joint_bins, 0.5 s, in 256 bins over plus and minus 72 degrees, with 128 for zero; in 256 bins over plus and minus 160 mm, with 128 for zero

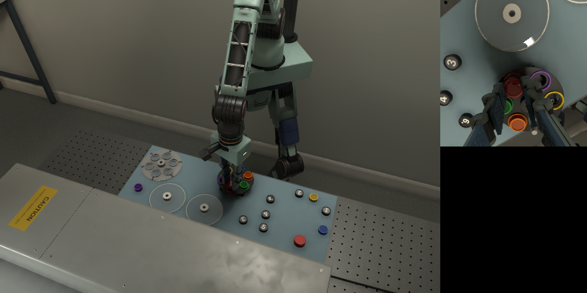R joints 33 38 1 95 -1 48 26, 480 -280 70, 0 0 -100, -84 -54 0, 24. Torso joints 383. Camera 1124 -484 941, -66 18 -73, 29 96 -2

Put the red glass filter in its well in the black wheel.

128 130 128 129 128 125 128 73 128
